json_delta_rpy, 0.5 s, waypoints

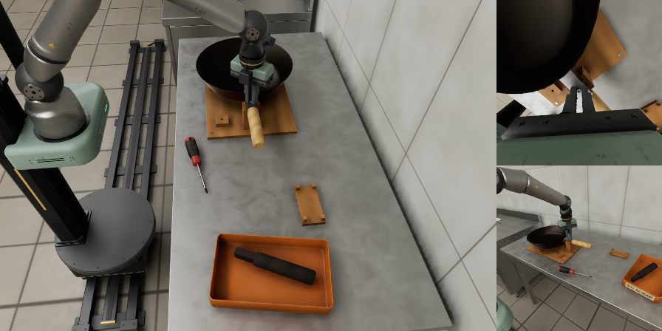R 620 -44 119, 0 0 -100, 82 -58 0, 9. Base. Camera 519 -885 801, 7 65 -76, 99 -10 0

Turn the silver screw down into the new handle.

{"arm": {"position": {"x": 0.1, "y": 0.0, "z": -0.1}, "rotation": {"roll": -0.3, "pitch": 0.3, "yaw": -54.4}, "grip": 0.00}, "base": {"forward": 0.0, "left": -0.1, "turn_left": 0.0}}
